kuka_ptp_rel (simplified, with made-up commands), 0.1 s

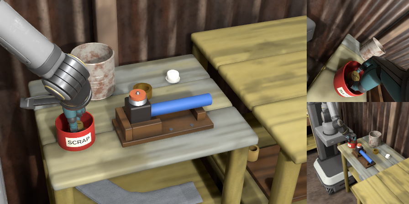R joints 10 1 4 141 58 43 -120, 340 77 38, 0 0 -100, 36 93 0, 14, tips 14 21 104, 14 56 105, 5 37 53. Torso joints 340. Base. Camera 214 -709 666, 29 76 -59, 94 -35 1

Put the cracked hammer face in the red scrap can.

GRIP(0.3)
SET_thumb({thumb_x -2.0, thumb_y -10.0, thumb_z 2.0})
SET_index({index_x -1.0, index_y 9.0, index_z 2.0})
